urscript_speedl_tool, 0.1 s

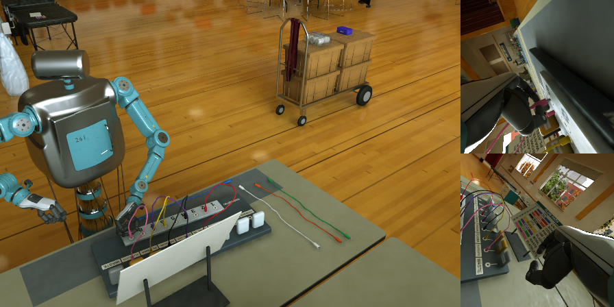R -595 951 1056, 36 93 -10, 89 -38 -26, 10, tips 17 30 106, 18 65 108, 6 44 74. L -411 1176 1234, 45 42 -79, 87 0 49, 2, tips 17 -34 107, 19 -56 108, 7 -45 63. Base. Camera 1244, 0 53 85, 100 0 0

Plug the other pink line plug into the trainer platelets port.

speedl(in_tool([0.000, 0.000, 0.000, 0.00, 0.00, 0.00]), a=5) # right
rq_move(230) # right
set_thumb([0.000, 0.000, 0.000]) # right
set_index([0.000, 0.000, 0.000]) # right
set_middle([0.000, 0.000, 0.000]) # right
speedl(in_tool([0.012, 0.003, -0.002, 0.00, 0.00, 0.00]), a=5) # left
rq_move(254) # left
set_thumb([-0.001, -0.009, -0.012]) # left
set_index([0.000, 0.000, 0.000]) # left
set_middle([0.000, 0.000, 0.000]) # left
set_base([0.000, 0.000, 0.00])
